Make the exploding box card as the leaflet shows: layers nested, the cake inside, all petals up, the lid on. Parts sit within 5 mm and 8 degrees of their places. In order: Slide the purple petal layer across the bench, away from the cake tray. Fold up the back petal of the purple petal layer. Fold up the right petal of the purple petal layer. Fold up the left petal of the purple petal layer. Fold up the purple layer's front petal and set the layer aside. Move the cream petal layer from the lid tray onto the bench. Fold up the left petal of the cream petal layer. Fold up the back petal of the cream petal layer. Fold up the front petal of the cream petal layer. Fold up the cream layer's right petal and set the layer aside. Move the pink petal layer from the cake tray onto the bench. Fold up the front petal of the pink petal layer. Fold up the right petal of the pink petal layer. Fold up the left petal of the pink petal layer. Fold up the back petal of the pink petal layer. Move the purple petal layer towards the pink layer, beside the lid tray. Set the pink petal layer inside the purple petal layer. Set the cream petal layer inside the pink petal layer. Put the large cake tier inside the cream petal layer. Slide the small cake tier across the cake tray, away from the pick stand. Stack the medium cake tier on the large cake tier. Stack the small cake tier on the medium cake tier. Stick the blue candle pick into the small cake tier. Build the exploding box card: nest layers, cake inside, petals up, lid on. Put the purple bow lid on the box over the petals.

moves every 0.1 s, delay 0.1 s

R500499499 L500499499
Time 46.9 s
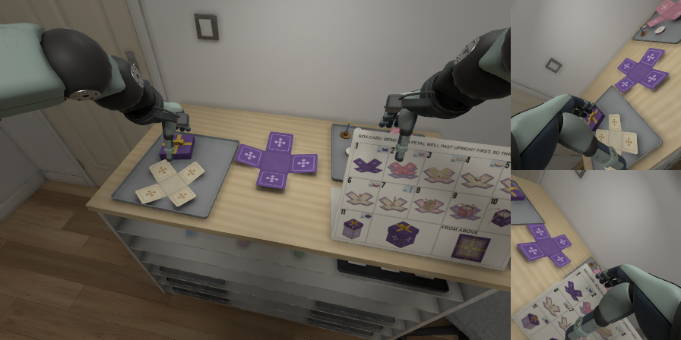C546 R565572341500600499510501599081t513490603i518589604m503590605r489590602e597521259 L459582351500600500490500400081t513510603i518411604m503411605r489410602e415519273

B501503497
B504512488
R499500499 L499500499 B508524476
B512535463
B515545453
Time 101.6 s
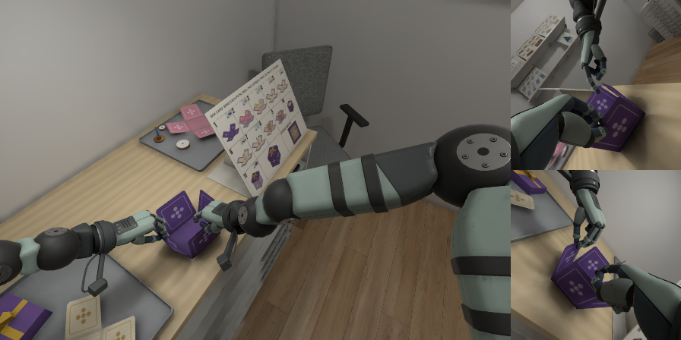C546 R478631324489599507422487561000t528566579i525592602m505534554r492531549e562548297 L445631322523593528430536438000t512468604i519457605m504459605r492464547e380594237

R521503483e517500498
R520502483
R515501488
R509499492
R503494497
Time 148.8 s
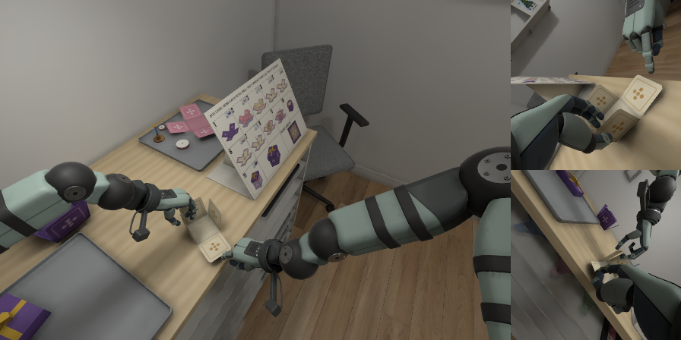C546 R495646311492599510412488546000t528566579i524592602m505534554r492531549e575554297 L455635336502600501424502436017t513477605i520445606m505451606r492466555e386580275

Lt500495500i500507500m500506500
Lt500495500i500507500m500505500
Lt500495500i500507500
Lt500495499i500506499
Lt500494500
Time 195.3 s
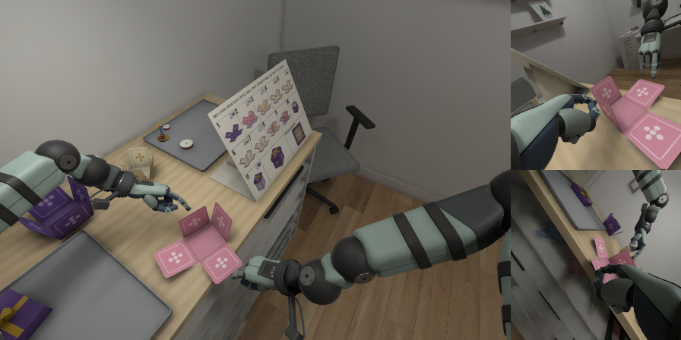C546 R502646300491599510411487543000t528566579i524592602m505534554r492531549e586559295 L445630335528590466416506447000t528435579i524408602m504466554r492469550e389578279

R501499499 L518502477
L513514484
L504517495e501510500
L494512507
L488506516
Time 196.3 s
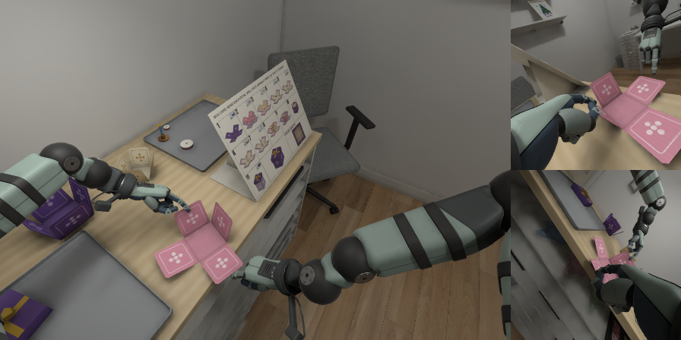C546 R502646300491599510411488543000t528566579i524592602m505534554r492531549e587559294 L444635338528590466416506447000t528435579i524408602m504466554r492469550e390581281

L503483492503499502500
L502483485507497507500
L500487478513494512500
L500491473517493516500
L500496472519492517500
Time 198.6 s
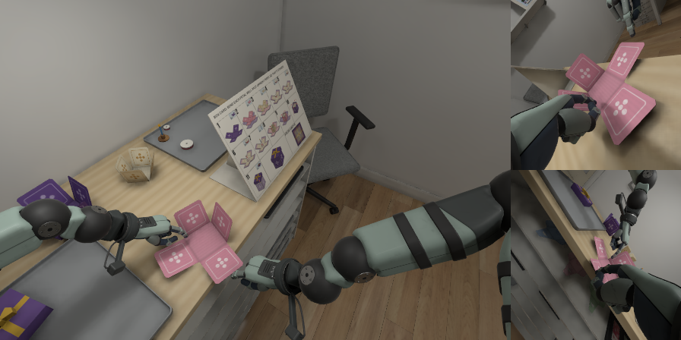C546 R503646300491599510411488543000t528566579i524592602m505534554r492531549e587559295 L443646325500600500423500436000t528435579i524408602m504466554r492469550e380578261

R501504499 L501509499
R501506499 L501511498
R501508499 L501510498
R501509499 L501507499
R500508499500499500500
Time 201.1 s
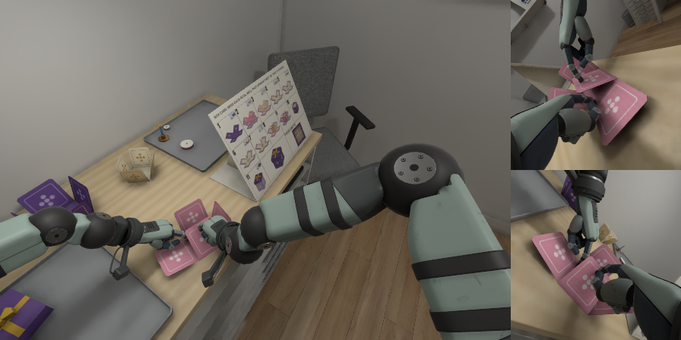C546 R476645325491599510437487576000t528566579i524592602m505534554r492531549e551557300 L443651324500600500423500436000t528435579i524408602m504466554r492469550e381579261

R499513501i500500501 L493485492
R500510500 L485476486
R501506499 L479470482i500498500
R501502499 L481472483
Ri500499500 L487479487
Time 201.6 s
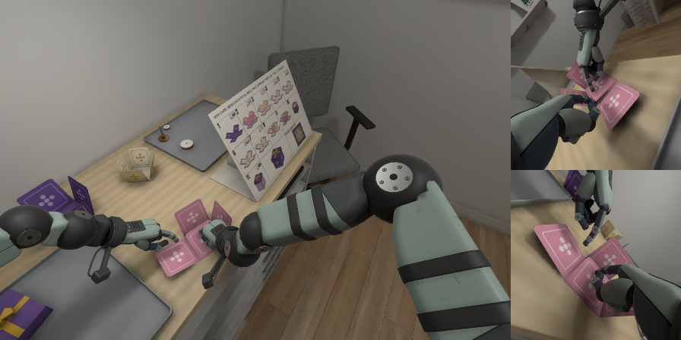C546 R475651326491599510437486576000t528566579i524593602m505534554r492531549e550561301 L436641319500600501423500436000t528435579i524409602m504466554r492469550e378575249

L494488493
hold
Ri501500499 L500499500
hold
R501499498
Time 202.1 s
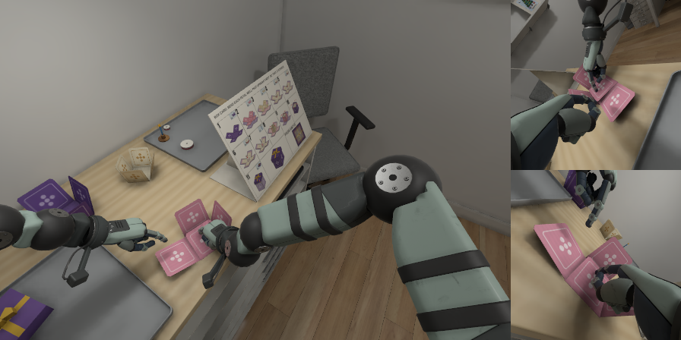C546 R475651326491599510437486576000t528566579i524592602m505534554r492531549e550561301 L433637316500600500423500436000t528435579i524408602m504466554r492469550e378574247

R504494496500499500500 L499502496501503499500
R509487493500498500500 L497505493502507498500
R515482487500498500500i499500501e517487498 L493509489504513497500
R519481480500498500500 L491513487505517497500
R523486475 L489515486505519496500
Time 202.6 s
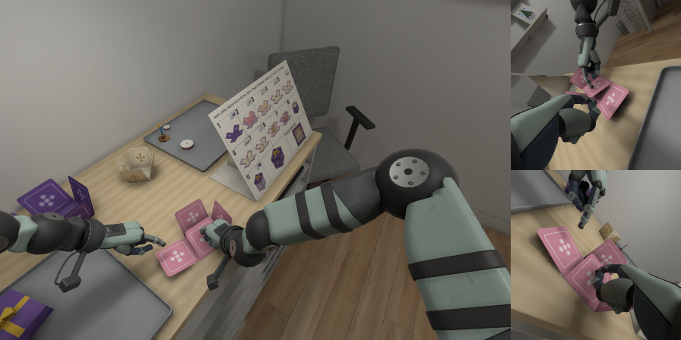C546 R479646322491599510435486575000t528566579i524593602m505534554r492531549e556555300 L431640314503600504415505447000t528435579i524408602m504466554r492469550e378573242

R523489473 L490514486505519496500
R519482477 L491511488505515497500
R513470484 L494508492503511498500e501496502
R505465494 L498504495e499496503
R496467505498501499500
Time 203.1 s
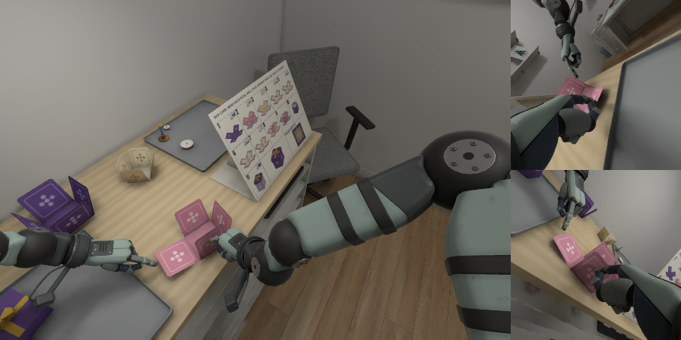C546 R488635312491599510435486574000t528566579i524593602m505534554r492531549e563544296 L427646308510599509405512472000t528435579i524408602m504466554r492469550e377572242

R483476519495502497500 L501498500501500500500
R473485529493503494500 L500499500
R473491530493504494500
R479494523494503495500
R490496512
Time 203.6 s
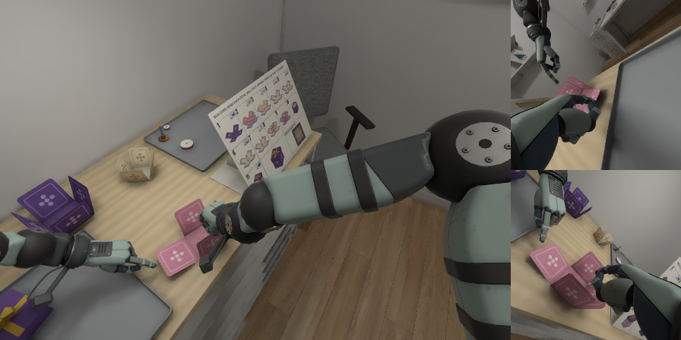C546 R478625323499600501438499578000t528566579i524593602m505534554r492531549e552540294 L427646308510599510405513472000t528435579i524408602m504466554r492469550e378572241

hold
hold
hold
R500500499
Rt500494507i500499500m500499503
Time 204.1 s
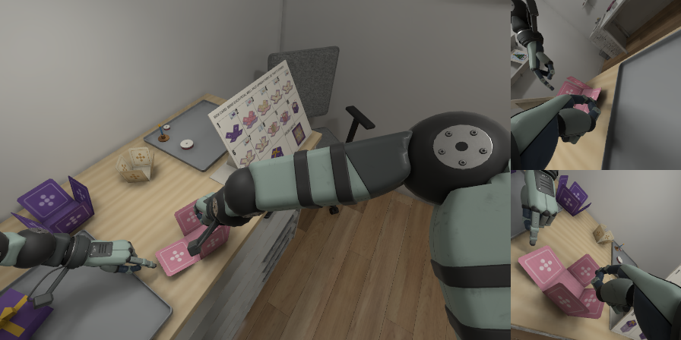C546 R476625325500600499438501578000t528566579i524593602m505534554r492531549e550540294 L427646308510599510405512472000t528435579i524408602m504466554r492469550e377572241

Rt497477520i498498501m500499519r500501501
Rt492446527i497498502m500522545r500501503
Rt489436519i496497502m500550547r500501504
Rt488446506i498498501m501550532r500501504
Rt491467497m501535509r500502503
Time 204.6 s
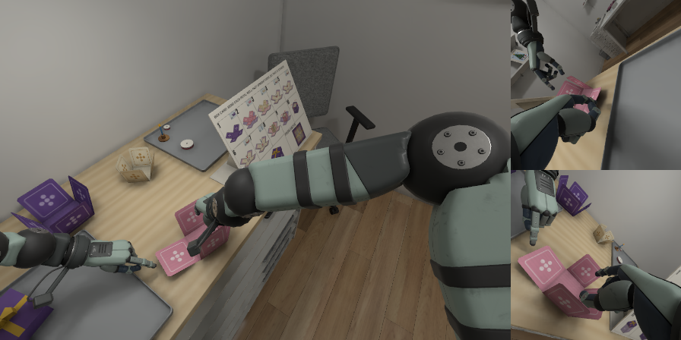C546 R476625325500600499438501578051t520513607i521590604m504561603r492532553e550540294 L427646308510599510405512472000t528435579i524408602m504466554r492469550e377572241

Rm501518500r500501502
hold
hold
hold
hold
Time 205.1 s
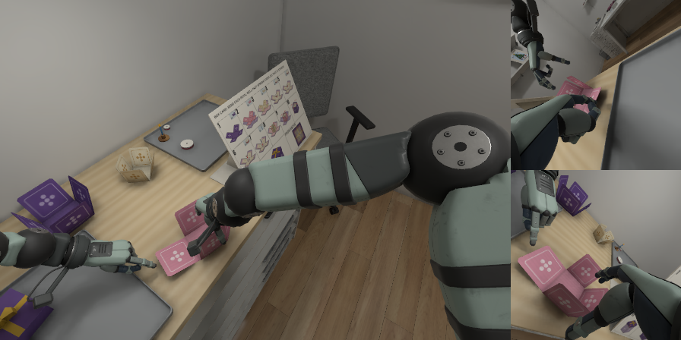C546 R476625325500600499438501578081t513490603i520588604m506589605r492533555e550540294 L427646308510599510405512472000t528435579i524408602m504466554r492469550e378572241

Rt500501500i500494501m500499500
R501500499t500504501i500491501m500495500
R501501499t500506501i500492501
R501502498t500508501i500494500m500495500
R501502498i500494500m500495500
R501502498t499505500m500495500
R501501499501500501500t499504500i500494500m500495500
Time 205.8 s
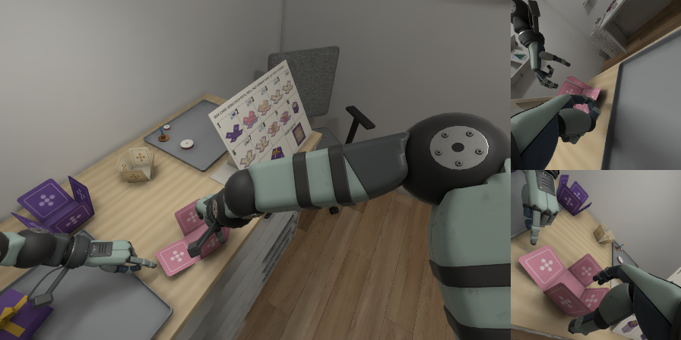C546 R476626325500600499438501578068t513499605i520577605m505582605r492533555e550541294 L427646308510599510405512472000t528435579i524408602m504466554r492469550e378572241

R501501499t500504500i500494500m500495500
R502501499t500504500i500494500m500495500
R501502498t500504500i500494500m500495500
R501502498t500504500i500495500m500495500
Rt500504500i500495500m500495500
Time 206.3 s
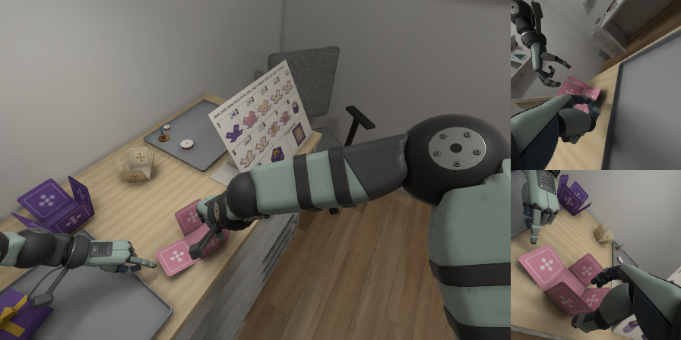C546 R476627325499600500438500578055t512504605i520568605m505574605r492533555e550542295 L427646308510599510405512472000t528435579i524408602m504466554r492469550e377572241

R501501499t500504500i500495500m500495500
R501501499t500504500i500495500m500495500
R501502499t500504500i500495500m500495500
R501502499t500504500i500495500m500495500
R501503499t500504500i500495500m500495500
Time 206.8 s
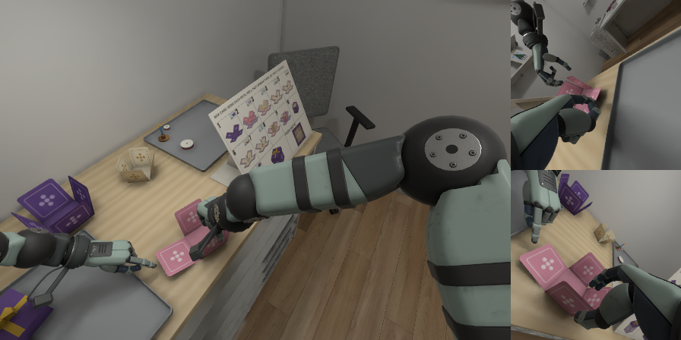C546 R476628325499600500438500578042t513510605i520561605m505567605r492533555e550542295 L427646308510599510405512472000t528435579i524408602m504466554r492469550e378572241

R501503498t500505500i500495500m500495500
R501503498t500505500i500495500m500495500
R501503499t500505500i500495500m500495500
R501503499t500505500i500495500m500495500e501506503
R501503499t500505500i500495500m500495500
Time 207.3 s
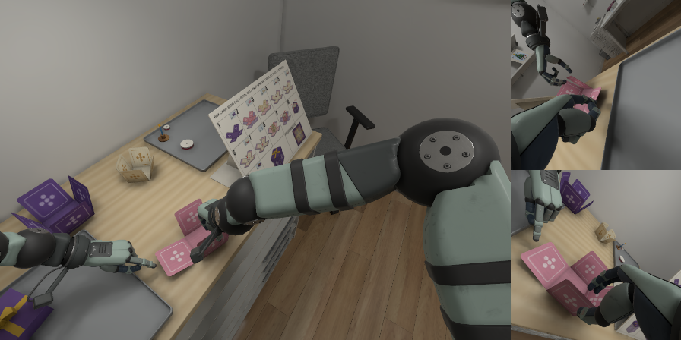C546 R476630325499600500438500578028t513516605i520553605m505560605r492533555e550544296 L427646308510599510405512472000t528435579i524408602m504466554r492469550e378572241

R501502499t500505500i500495500m500495500
R501503499501500500500t500505500i500495500m500495500
R501503499t500506500i500495500m500495500
R501503498t500506500i500495500m500495500
R501502499t500506500i500495500m500495500
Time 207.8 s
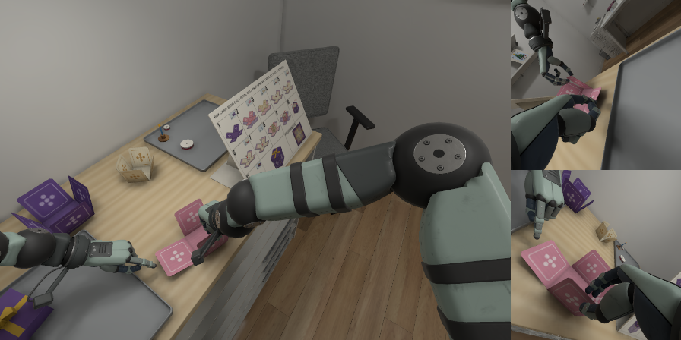C546 R476632325499600501438499578011t513525605i520546606m505551605r492533555e550545296 L427646308510599510405512472000t528435579i524408602m504466554r492469550e378572241

R501502499t500506500m500494500
R501501499t500506500m500494500
Rt500506500m500494500
Rt500506500
R501500499t500502499i499498499m500499499
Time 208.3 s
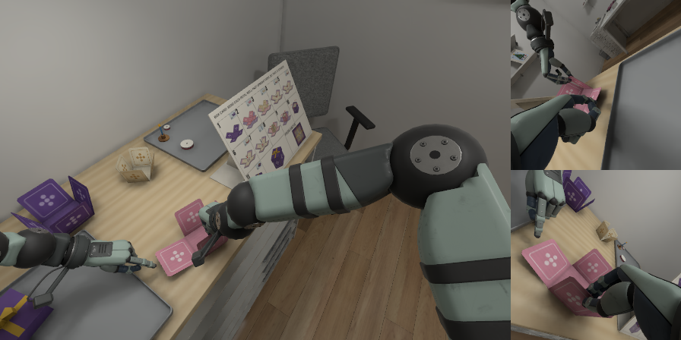C546 R476633325499600501438499578000t513531605i520543606m505544606r492533555e550546296 L427646308510599510405512472000t528435579i524408602m504466554r492469550e378572241

Rt500506497i498495498m500498498
Rt501510496i498493498m499496497r500500498
Rt501512496m499495498
Rm499495498r500500497
hold
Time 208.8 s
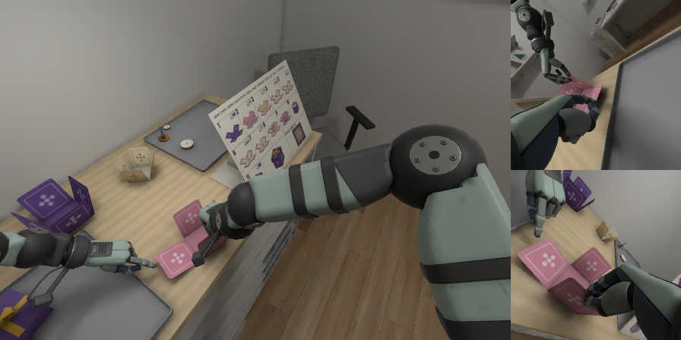C546 R476633325499600501438499578000t512533604i520541605m505543605r492533553e550546296 L427646308510599510405512472000t528435579i524408602m504466554r492469550e378572241

Rr500500498
Rr500500498
hold
Rr500500498
hold
Rr500501498
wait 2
R501499497501501501500 L500499498
R501499496502502502500r500501499 L499499498500501500500
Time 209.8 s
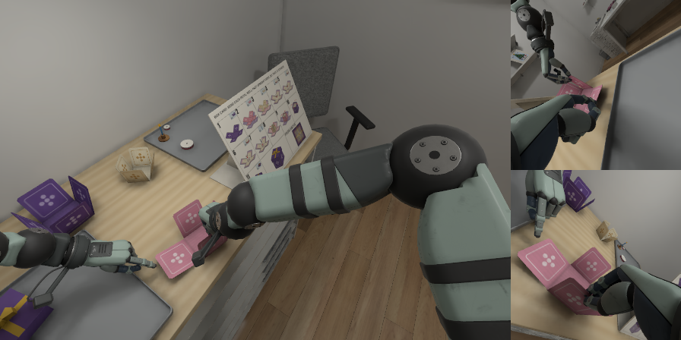C546 R476633325499600501438499579000t512533604i520541605m504543605r492534548e550546296 L427646308510599510405512472000t528435579i524408602m504466554r492469550e378572241

R502499494503504502500 L497500498500503500500
R502499493503505503500 L496500498500503500500
R502500492503505503500 L496502497500503500500
R502500492504504503500i498494497r499501499 L497504497
R503500492504503503500 L499507498500502501500
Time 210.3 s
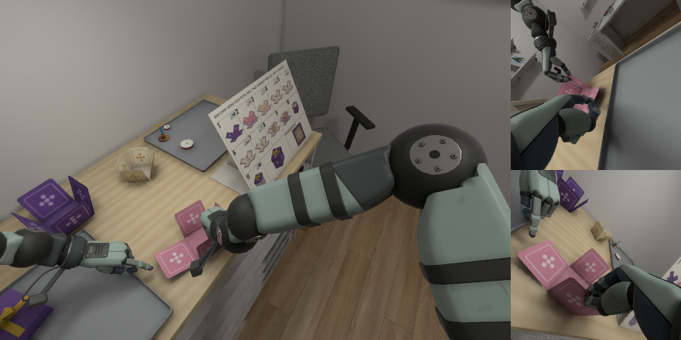C546 R477633322494600507445491583000t512533604i520541605m504543605r492536547e549545296 L425647308511599509404513476000t528435579i524408602m504466554r492469550e378572242

R503500493504503504500 L500509499
R504500494505502504500 L501509500
R504501495505501504500 L502508500
R504501495505500504500 L504506501
R504501494506500504500 L505503502
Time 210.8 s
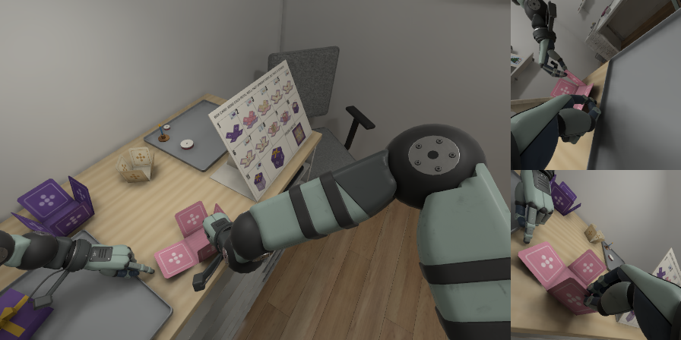C546 R478633320488598515448481583000t512533604i520541605m504543605r491536547e549546297 L425651308510599509403512477000t528435579i524408602m504466554r492469550e378573244

R504501494506500504500 L507501504
R504501495505500504500 L508499504
R504501495505500504500 L508497504500499500500
R504501495505500504500 L507494503500498499500
R503501495505500503500 L507489501499495499500
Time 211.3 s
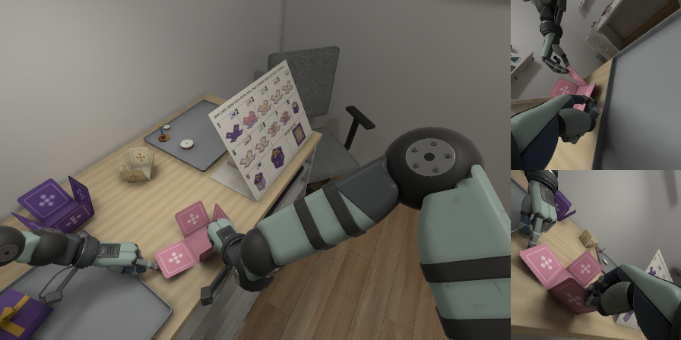C546 R480634318481595524450469581000t512533604i520541605m504543605r491536547e550547297 L428651310510599509404512476000t528435579i524408602m504466554r492469550e378574246

R502500496503500503500 L508483500499491499500i500499499
L513476500499486499500
L518472502498482499500
R501499499501500500500 L525473506498480499500
L530477511498481499500
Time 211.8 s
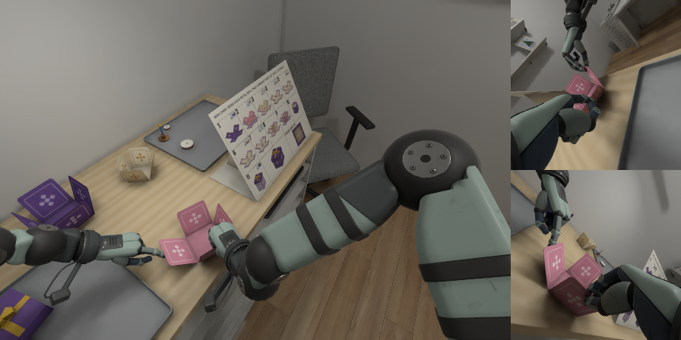C546 R480634318478594527451466580000t512533604i520541605m504543605r491536547e550548298 L436640312510599509413513452000t528435579i524408602m504466554r492469550e377572242

L533484515498485498500
L534492518499490499500
L533502521
L531511521500498500500
L526517518
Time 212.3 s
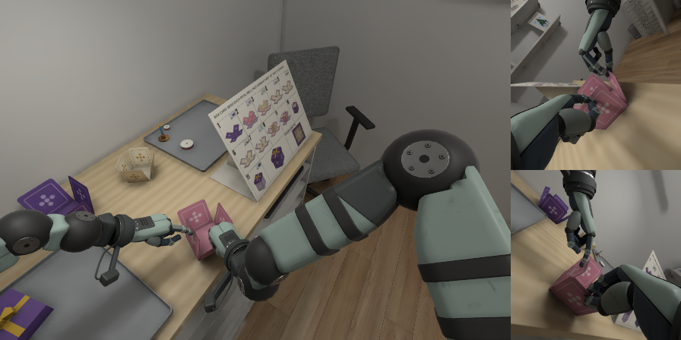C546 R480634317478594527451465580000t512533604i520542605m504543605r491536547e550548297 L452638323510599508422513438000t528435579i524407602m504466554r492469550e379577258

L520520513
L513520507
L508517504
L505515502
L503513501i500501500
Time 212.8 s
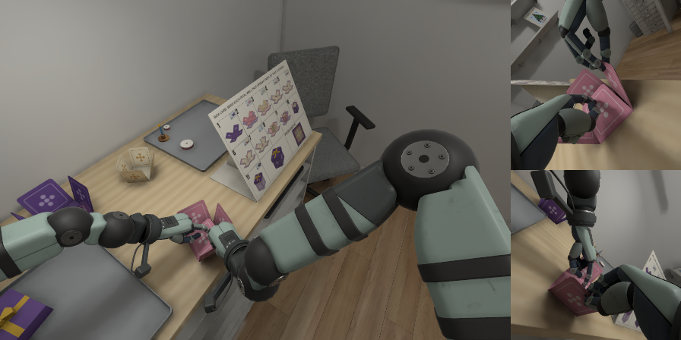C546 R480634317478594527451465580000t512533604i520541605m504543605r491536547e550548297 L458647327510599508423513438000t528435579i524407601m504466554r492469550e383582267

L502509500
R501500499 L501506499
hold
hold
Li500500501
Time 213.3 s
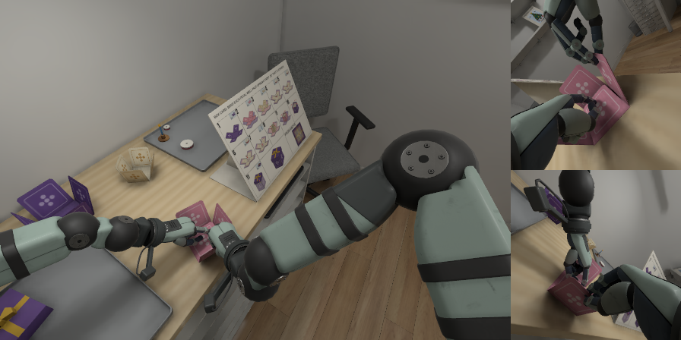C546 R480634317478594527451465580000t512533604i520541605m504543605r491536547e550548297 L459650328510599509423513438000t528435579i524407601m504466554r492469550e383583268

hold
L500499499i500501501
L497493496500501500500
L492487493500502500500i499500500
L484481487
L477480482500501500500i500500499
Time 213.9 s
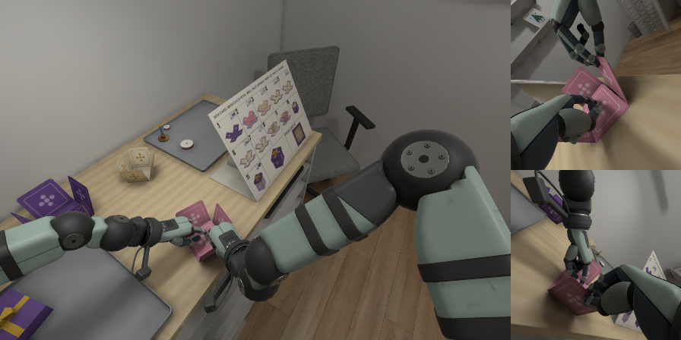C546 R480634317478594527451465580000t512533604i520541605m504543605r491536547e550548297 L455646325511599508422513439000t528435579i524408602m504466554r492469550e381580262

L472484478
L472488478i501500500
L478478483
L487466489
L501466498
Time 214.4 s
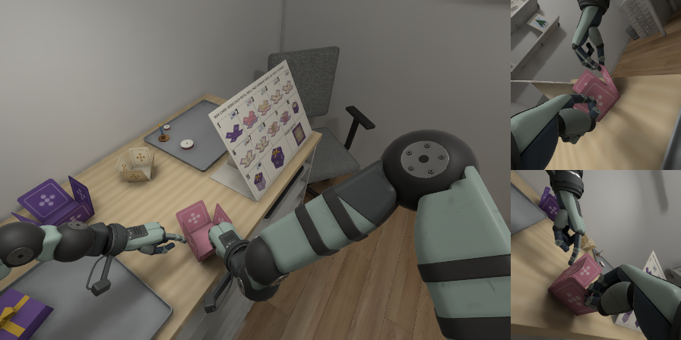C546 R480634317478594527451465580000t512533604i520541605m504543605r491536547e550548298 L444637316511599509421514440000t528435579i524407602m504466554r492469550e378574245

L512475507
L521492514
L522507515
L513515507
L500515498
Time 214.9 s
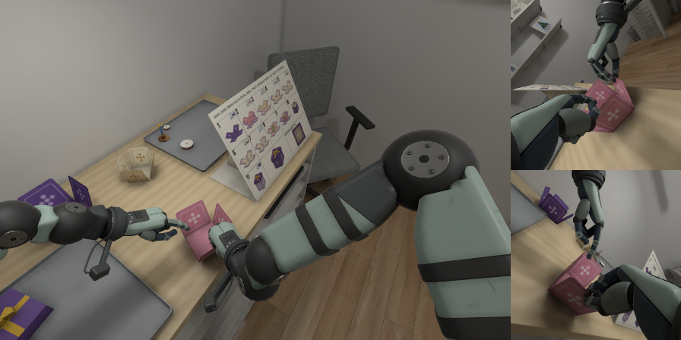C546 R480634317478594527451465580000t512533604i520541605m504543605r491536547e550548297 L450631321511599508421513440000t528435579i525408602m504466554r492469550e379576255

L488510489
L482504485
L482501485
L486500488e499492481
L493498494
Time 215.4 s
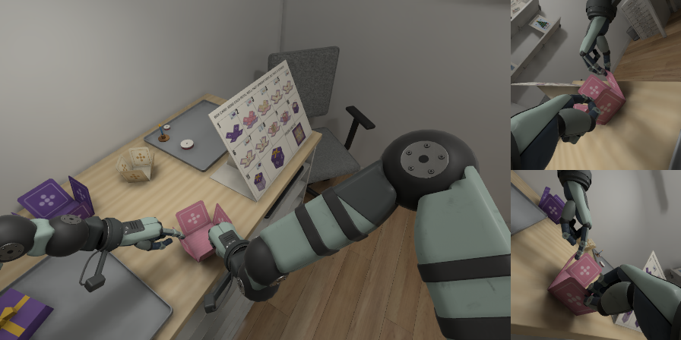C546 R480634317478594527451465580000t512533604i520541605m504543605r491536547e550548298 L443635316511599508421514440000t528435579i525408602m504466554r492469550e378573245

L498494497
L499485498
L496478495
L490477491
L486482488
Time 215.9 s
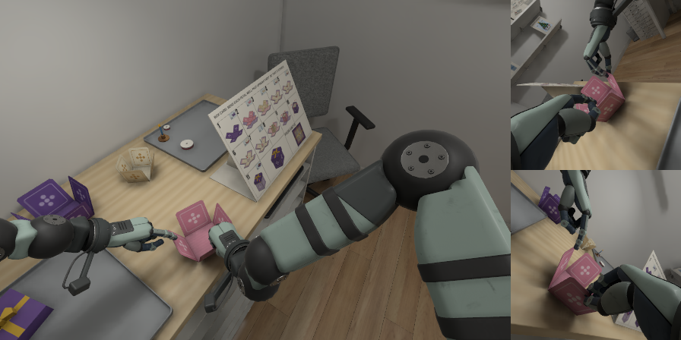C546 R480634317478594527451465580000t512533604i520541605m504543605r491536547e550548297 L441629314511599508421514440000t528435579i525408602m504466554r492469550e377572240

L490490491
hold
L501499499
hold
hold
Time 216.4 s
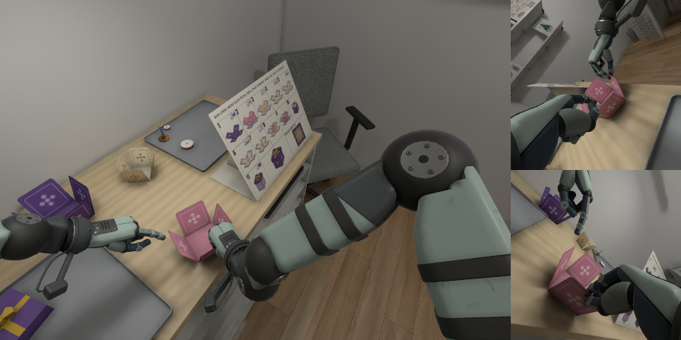C546 R480634318478594527451465580000t512533604i520541605m504543605r491536547e550548298 L437626311511599508421514440000t528435579i525408602m504466554r492469550e378571236

Lt500505507i499501500m500501503
Lt497523520i498501501m500500519r500499501
Lt492554527i496502502m500478544r500499503
Lt489564519i496502502m501450547r500498505
Lt488552507r500498505
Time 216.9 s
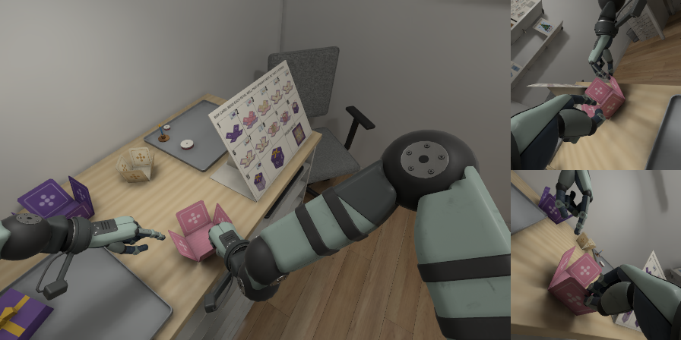C546 R480634318478594527451465580000t512533604i520541605m504543605r491536547e550548298 L437626311511599508421514440019t524466603i522408603m504461586r492468552e378571236

Ri498493497m501497498 Lt491533497i499502501m501465509
Lm500481500
hold
hold
L491499501500499500500t499495501i500502501m500502500
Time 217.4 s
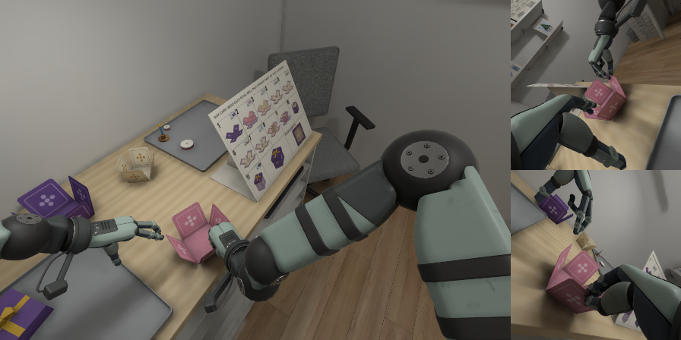C546 R480634318478594527451465580000t512533604i520541605m506544605r491536547e550548298 L437626311511599508421514440081t513510604i520411604m505411606r492466556e378571236

L480498504501497500500t500491501i500505501m500507500
L464497509501494499500t500488501i500508501m500510500
Rt502511495m499496498 L452497512501492498500t500488500i500510500m500511500e501494486
L444497513501491498500t500489500i500510500m500511500
L443497513502491499500t500489500i500510500m500512500
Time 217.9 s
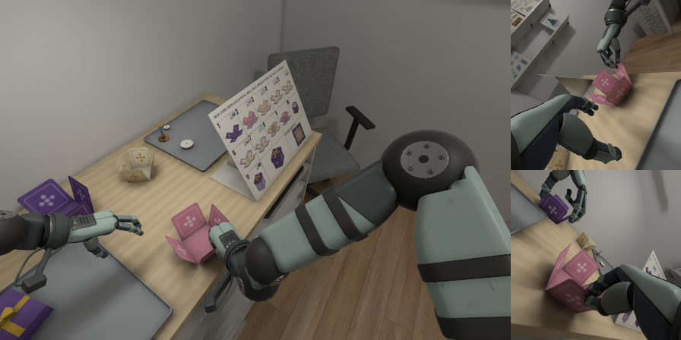C546 R480634318478594527451465580000t512533604i520541605m506544605r491536547e550548298 L417624316512599511428516432059t513495605i520423605m505424606r492466556e378568230

L442496514502491499500t500493500i500511500m500512500
L442496514502490499500t500493500i500511500m500511500
L443496514501490499500i500510500m500505500
L444496514501491499500i500505500m500504500
L443496514502491499500t499500500i500501500m500501500
